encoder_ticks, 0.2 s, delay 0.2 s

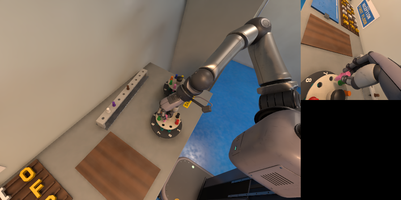R joints 128 41 62 132 -97 -41 47, 383 31 159, -1 1 -100, 65 76 0, 5, tips 12 28 104, 20 45 106, 5 48 105, -9 36 47. Torso joints 770. Base. Camera 304 323 630, 30 -54 -79, -82 -57 8
3501,2511,2749,3549,941,1578,2588,5,12,28,104,20,45,106,5,48,105,-9,36,47,770,0,0,2048

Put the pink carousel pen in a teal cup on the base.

3436,2519,2727,3555,842,1616,2638,0,13,36,102,18,39,103,5,46,104,-9,37,47,771,0,0,2048
